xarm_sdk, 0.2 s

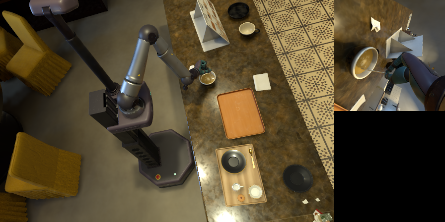R 532 235 135, 83 8 -56, -20 97 -15, 0, tips 15 38 125, 17 51 125, 6 45 65, -10 41 58, -22 41 52. Base. Camera 441 -691 1532, -14 44 -89, 97 -13 -21
arm.set_servo_cartesian([532.2, 235.3, 135.3, -165.4, 54.8, -156.5])
arm.set_gripper_position(0)
arm.move_thumb(14.8, 38.4, 124.6)
arm.move_index(16.7, 50.7, 125.4)
arm.move_middle(6.4, 45.0, 64.6)
arm.move_ring(-10.0, 41.4, 58.1)
arm.move_little(-21.7, 41.0, 52.3)
base.move(0.0, 0.0, 0.0)

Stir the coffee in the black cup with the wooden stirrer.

arm.set_servo_cartesian([489.4, 246.9, 135.8, -165.3, 54.9, -156.5])
arm.set_gripper_position(2)
arm.move_thumb(15.9, 46.2, 122.5)
arm.move_index(17.7, 43.3, 123.2)
arm.move_ring(-10.4, 40.9, 58.6)
arm.move_little(-21.2, 40.5, 52.5)
base.move(0.0, -0.1, 0.0)
